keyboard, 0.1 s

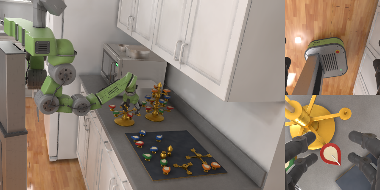R 35 764 1802, 15 87 47, 95 1 -32, 46, tips 18 -31 147, 18 31 147, -18 32 146, -18 -32 147. L -680 858 2137, 0 100 0, 92 0 39, 126, tips 18 74 147, 18 -74 147, -18 -74 147, -18 74 147. Base. Camera 893, 4 35 94, 99 -13 0

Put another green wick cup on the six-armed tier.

R> d6 r1 s22 k2 q3 x1
